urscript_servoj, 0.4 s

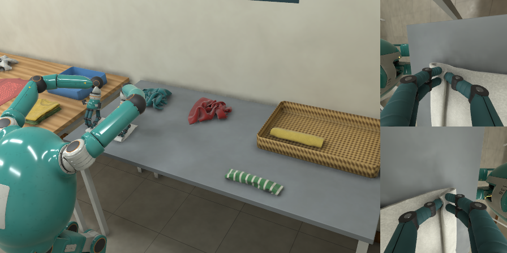R joints 134 49 -104 79 134 -92 -130, 486 -99 28, -47 1 -88, -88 0 47, 5, tips 0 -12 145, 12 11 147, -12 11 147. L joints 130 51 -97 80 -50 95 52, 486 112 28, -48 0 -88, 88 0 -48, 6, tips 0 11 145, 12 -11 146, -12 -11 146. Torso joints 332. Base. Camera -699 -1317 1153, 69 46 -56, 49 -86 -10
servoj([2.3316, 0.8565, -1.8099, 1.3786, 2.3448, -1.6003, -2.2701]) # right
rq_move(244) # right
set_thumb([0.000, -0.012, 0.145]) # right
set_index([0.012, 0.011, 0.147]) # right
set_middle([-0.012, 0.011, 0.147]) # right
servoj([2.2613, 0.8919, -1.7002, 1.3898, -0.8752, 1.6618, 0.8996]) # left
rq_move(244) # left
set_thumb([0.000, 0.011, 0.145]) # left
set_index([0.012, -0.011, 0.146]) # left
set_middle([-0.012, -0.011, 0.146]) # left
set_torso([0.332])
set_base([0.000, 0.000, 0.0000])

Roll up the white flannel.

servoj([2.4080, 0.9329, -1.8296, 1.5645, 2.2315, -1.4419, -2.1769]) # right
rq_move(221) # right
set_thumb([0.000, -0.018, 0.146]) # right
set_index([0.012, 0.017, 0.147]) # right
set_middle([-0.012, 0.017, 0.147]) # right
servoj([2.3381, 0.9688, -1.7303, 1.5699, -0.9776, 1.5073, 0.9843]) # left
rq_move(218) # left
set_thumb([0.000, 0.019, 0.146]) # left
set_index([0.012, -0.018, 0.147]) # left
set_middle([-0.012, -0.018, 0.147]) # left
set_torso([0.330])
